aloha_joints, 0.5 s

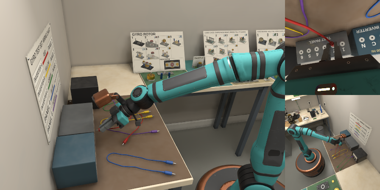R joints 15 1 118 61 25 -77, 768 -112 62, 76 17 -62, -21 98 0, 12. Base. Camera 638 604 663, -4 -86 -51, -100 3 4
[0.271, 0.014, 2.067, 1.064, 0.431, -1.335, 0.10, 0.000, 0.000, 0.000]

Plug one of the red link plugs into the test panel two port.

[0.256, 0.040, 2.039, 1.058, 0.421, -1.319, 0.00, 0.000, 0.000, 0.000]
